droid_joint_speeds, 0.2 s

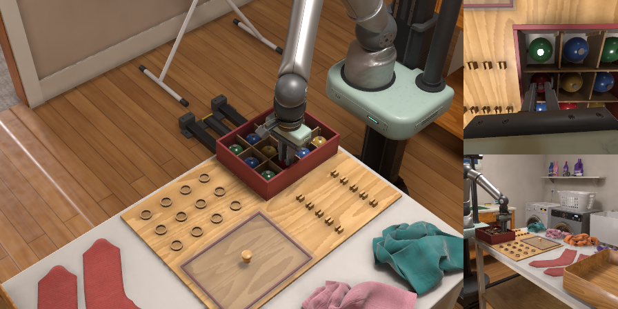R joints 16 30 39 108 -23 51 30, 507 124 74, 0 0 -100, 8 -100 0, 14. Torso joints 432. Base. Camera 1362 920 1275, -45 -53 -72, -76 65 -1

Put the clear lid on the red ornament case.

[0.01, -0.06, 0.05, -0.16, 0.08, 0.18, -0.09, 0.88, 0.000, 0.000, 0.000, 0.00]
